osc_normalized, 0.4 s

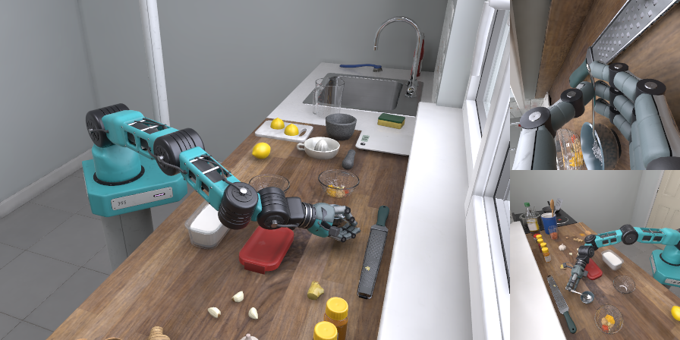R 640 473 49, 12 91 -40, 22 -42 -88, 0, tips 0 -7 120, 19 3 121, 0 4 123, -19 3 122. Camera 1345 -89 674, -81 35 -47, 40 92 -1

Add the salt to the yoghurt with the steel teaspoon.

[-0.001, 0.003, 0.021, -0.024, -0.015, -0.007, 1.00, 0.000, 0.000, 0.006, 0.000, 0.000, 0.000, 0.000, -0.007, -0.001, 0.000, 0.000, 0.000]
